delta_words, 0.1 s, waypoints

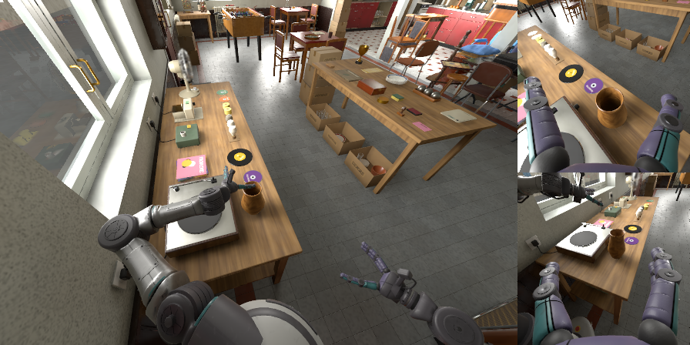R 232 470 140, -66 23 72, 73 -2 68, 83, tips 0 -50 96, 8 49 97, -8 49 97. L -68 503 434, 36 38 85, 86 22 -46, 83, tips 0 60 90, 8 -61 91, -8 -61 91. Camera 1640, 0 74 67, 100 0 0

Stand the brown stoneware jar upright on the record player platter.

R right 0 L right 7 down 47 away 20 tipnear 3 ccw 6 tipright 4t500500500i500500499m500500499
